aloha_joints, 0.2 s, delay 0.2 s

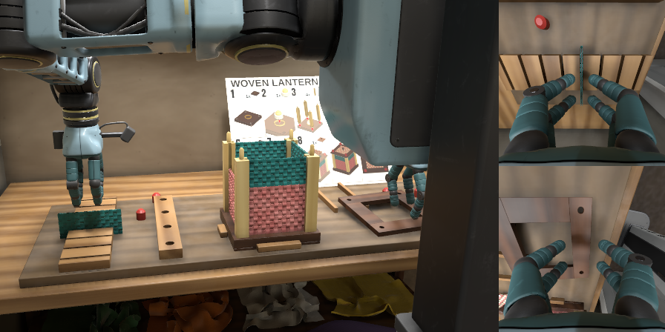R joints 102 34 -129 123 -101 58 79, 350 -113 69, 2 0 -100, -98 -19 -2, 46, tips 19 -31 131, 19 31 131, -19 31 131, -19 -31 131. L joints 66 88 -83 96 87 -74 12, 401 499 100, 0 1 -100, -100 -6 0, 18, tips 18 17 131, 19 -17 131, -19 -17 131, -19 17 131. Torso joints 732. Base. Camera -502 333 414, 95 -14 -28, -15 -99 0
[1.156, 1.536, -1.444, 1.670, 1.519, -1.284, 0.202, 0.16, 0.018, 0.017, 0.131, 0.019, -0.017, 0.131, -0.019, -0.017, 0.131, -0.019, 0.017, 0.131, 1.788, 0.587, -2.245, 2.152, -1.758, 1.009, 1.376, 0.41, 0.019, -0.031, 0.131, 0.019, 0.031, 0.131, -0.019, 0.031, 0.131, -0.019, -0.031, 0.131, 0.732, 0.000, 0.000, 0.000]

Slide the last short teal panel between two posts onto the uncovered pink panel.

[1.111, 1.497, -1.473, 1.630, 1.507, -1.212, 0.213, 0.11, 0.018, 0.014, 0.130, 0.019, -0.010, 0.129, -0.019, -0.010, 0.129, -0.019, 0.010, 0.129, 1.788, 0.587, -2.245, 2.152, -1.757, 1.009, 1.375, 0.41, 0.019, -0.031, 0.131, 0.019, 0.031, 0.131, -0.019, 0.031, 0.131, -0.019, -0.031, 0.131, 0.732, 0.000, 0.000, 0.000]
